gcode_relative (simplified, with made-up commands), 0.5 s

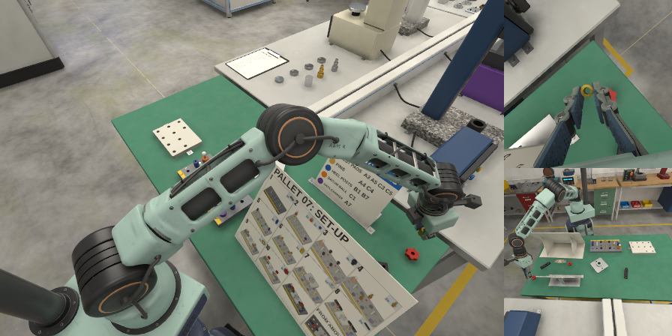R 533 -537 961, 25 -28 -93, -76 -65 0, 19. Base. Camera 11 -274 1655, 56 31 -77, 47 -88 -2

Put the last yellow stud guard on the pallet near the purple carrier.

G91 G1 X-14.6 Y100.1 Z48.8 A0.4 B-0.1 C-7.1 S0.0
